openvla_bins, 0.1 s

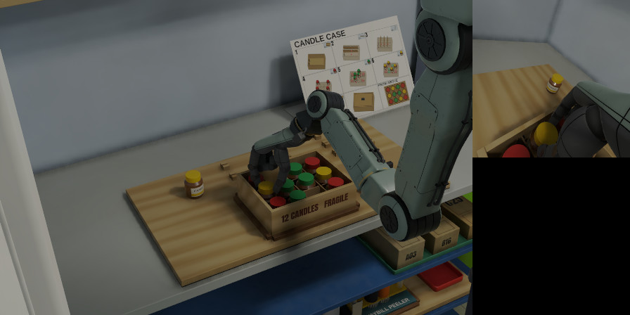R 80 67 1613, -7 93 36, -83 -25 50, 20, tips 19 30 148, 20 83 149, 8 54 75, -13 51 67. Base. Camera 1860, -5 -84 -54

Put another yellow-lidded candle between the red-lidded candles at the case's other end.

129 132 130 128 128 128 10 129 126 128 127 130 129 128 128 128 128 128 128 128 128 128
